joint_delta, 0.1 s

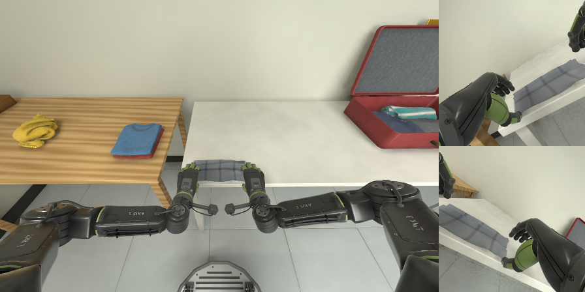R joints 59 39 -111 117 -28 -82 114, 465 -104 57, 58 8 -81, 81 -1 58, 51, tips 15 14 124, 21 80 126, 4 80 125, -13 80 121, -27 82 110. L joints 44 39 -94 116 -32 -78 102, 464 93 57, 59 -7 -81, -81 0 -59, 51, tips 14 -14 124, 21 -80 125, 4 -80 125, -13 -80 122, -27 -82 110. Torso joints 414. Base. Head 0 46. Camera 102 0 624, 70 0 -72, 0 -100 0

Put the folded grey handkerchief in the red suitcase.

R497492502478518519505506t500497500i500504500m500502500r500504500l499503500 L505495494479521515509505t501503500i500497500m500497500r500497500l500497500 B500500500 E500499
